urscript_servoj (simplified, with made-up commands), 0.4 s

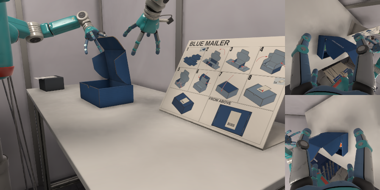R joints 83 60 -76 76 -48 61 -14, 570 -191 258, 10 67 -74, -77 -42 -48, 126, tips 0 -73 123, 73 0 123, 0 73 123, -73 0 123. L joints 61 53 -37 75 -73 81 -3, 563 228 250, 9 -68 -73, 83 -35 43, 126, tips 0 73 123, 73 0 123, 0 -73 123, -72 0 123. Torso joints 520. Base. Camera 74 -947 244, 54 82 -21, 83 -55 -2
right: servoj([1.4428, 1.0411, -1.3266, 1.3259, -0.8425, 1.0721, -0.2450])
right: rq_move(0)
right: set_thumb([0.000, -0.073, 0.123])
right: set_index([0.073, 0.000, 0.123])
right: set_middle([0.000, 0.073, 0.123])
right: set_ring([-0.073, 0.000, 0.123])
left: servoj([1.0624, 0.9188, -0.6397, 1.3023, -1.2732, 1.4155, -0.0446])
left: rq_move(0)
left: set_thumb([0.000, 0.073, 0.123])
left: set_index([0.073, 0.000, 0.123])
left: set_middle([0.000, -0.073, 0.123])
left: set_ring([-0.072, 0.000, 0.123])
set_torso([0.520])
set_base([0.000, 0.000, 0.0000])

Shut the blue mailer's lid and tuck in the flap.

right: servoj([1.4015, 0.9897, -1.2894, 1.1678, -0.7617, 1.1623, -0.3361])
right: rq_move(1)
right: set_thumb([0.000, -0.072, 0.123])
right: set_index([0.072, 0.000, 0.123])
right: set_middle([0.000, 0.072, 0.123])
right: set_ring([-0.072, 0.000, 0.123])
left: servoj([1.1011, 0.8661, -0.6403, 1.1883, -1.2622, 1.4397, -0.1486])
left: set_thumb([0.000, 0.072, 0.123])
left: set_middle([0.000, -0.072, 0.123])
set_base([0.000, 0.000, 0.0002])
